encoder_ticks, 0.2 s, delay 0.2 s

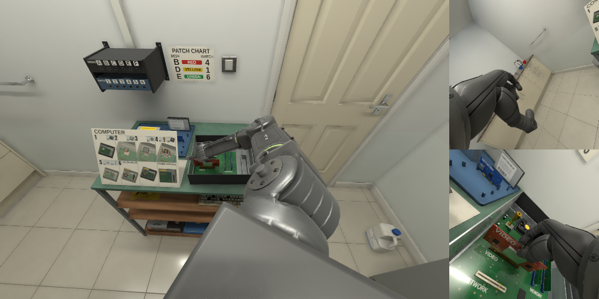R joints 39 63 -77 74 25 -52 106, 470 -535 84, 2 -4 -100, 49 -87 5, 0, tips 12 35 104, 20 44 105, 5 44 105, -9 36 47, -18 35 43. L joints 13 53 -8 127 29 -64 27, 530 300 378, 41 8 -91, -90 15 -40, 28, tips 13 -11 91, 13 -67 92, 5 -36 62, -8 -34 55, -18 -33 50. Torso joints 922. Base. Head -60 46. Camera 94 -71 774, 35 -61 -72, -87 -50 0
2491,2768,1175,2892,2334,1452,3251,0,12,35,104,20,44,105,5,44,105,-9,36,47,-18,35,43,2193,2656,1958,3487,2380,1316,2351,28,13,-11,91,13,-67,92,5,-36,62,-8,-34,55,-18,-33,50,922,0,0,2048,1363,2569

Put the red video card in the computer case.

2488,2764,1175,2884,2332,1457,3253,0,15,49,98,18,37,102,4,37,101,-9,36,47,-18,34,43,2194,2655,1957,3488,2379,1315,2351,29,13,-11,91,13,-67,92,5,-36,62,-8,-34,55,-18,-33,50,922,0,0,2048,1364,2569
